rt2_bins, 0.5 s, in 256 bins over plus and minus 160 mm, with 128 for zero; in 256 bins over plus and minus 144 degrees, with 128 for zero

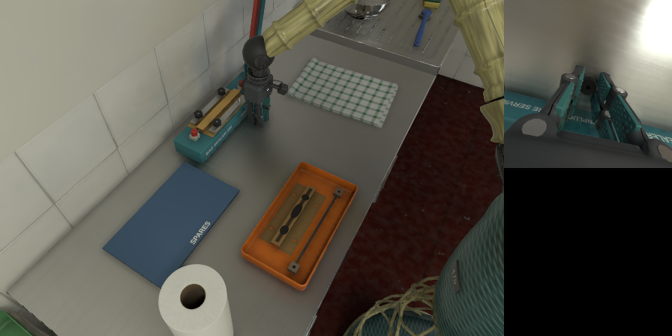R 697 -460 24, 0 0 -100, 31 95 0, 21. Base. Camera 520 365 832, 15 -60 -78, -97 -23 -1

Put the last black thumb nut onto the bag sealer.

0 128 128 148 128 128 132 222 128 128 128
